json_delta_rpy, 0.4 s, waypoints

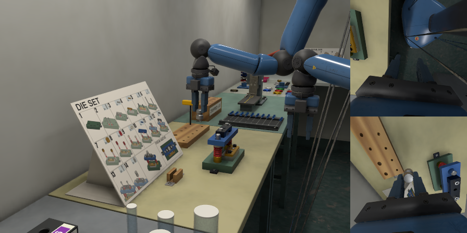R 502 -130 155, 0 0 -100, -89 45 0, 27. L 183 88 132, 0 0 -100, -96 29 0, 44. Base. Camera 440 1158 450, 12 -96 -25, -99 -12 0

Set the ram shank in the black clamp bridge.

{"right": {"position": {"x": -38.2, "y": 65.9, "z": 20.0}, "rotation": {"roll": 0.3, "pitch": -0.2, "yaw": 52.4}, "grip": 0.00}, "left": {"position": {"x": -0.9, "y": -1.0, "z": -0.3}, "rotation": {"roll": -0.1, "pitch": 0.4, "yaw": -0.3}}, "base": {"forward": 0.5, "left": 0.2, "turn_left": 0.0}}
